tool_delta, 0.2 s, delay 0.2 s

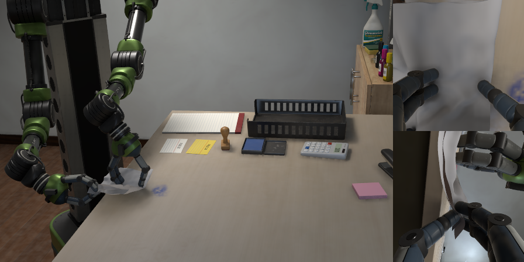R -334 688 1346, 99 -1 -15, 3 -96 27, 0, tips 0 -7 146, 12 4 147, -12 4 147. L -239 697 1411, 0 100 0, 95 0 -31, 52, tips 0 35 146, 12 -34 146, -12 -34 146. Camera 714, -2 36 93, 100 6 0

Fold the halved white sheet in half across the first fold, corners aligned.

R497498500500500500500t500517491i500485493m500486493 L504500505510501507501t500501501i500501500m500500500
